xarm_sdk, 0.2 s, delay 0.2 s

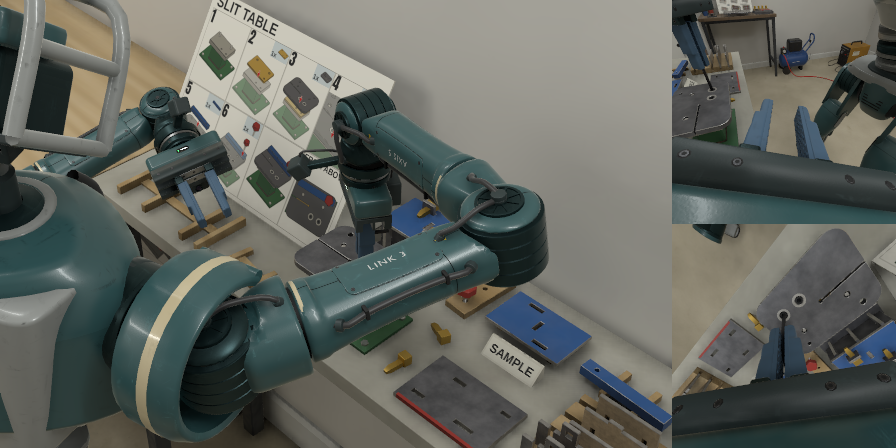R 458 -163 161, 0 -1 -100, 75 67 0, 4. L 410 54 166, -54 -81 -23, -78 58 -23, 26. Base. Camera -498 -694 1070, 67 40 -62, 52 -86 0
right.set_servo_cartesian([457.7, -163.3, 160.7, -179.8, 0.7, 131.8])
right.set_gripper_position(33)
left.set_servo_cartesian([410.2, 54.5, 165.7, -134.6, -71.2, -170.5])
left.set_gripper_position(204)
base.move(0.0, 0.0, 0.0)

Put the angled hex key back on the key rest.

right.set_servo_cartesian([457.7, -162.7, 169.2, -179.5, 1.0, 135.9])
right.set_gripper_position(1)
left.set_servo_cartesian([410.2, 54.5, 165.6, -134.6, -71.2, -170.4])
base.move(-0.1, 0.1, 0.0)
